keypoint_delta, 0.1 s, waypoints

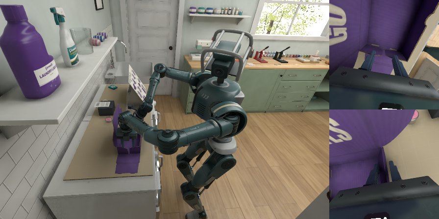R -219 760 916, -61 79 -2, -9 -5 100, 29. L -187 735 711, -1 100 1, 100 1 7, 48. Base. Camera 1671, 2 55 83, 100 -4 0

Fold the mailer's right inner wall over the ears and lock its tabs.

R502519496480488526482478516 L502512500506499499497500499 B500499500
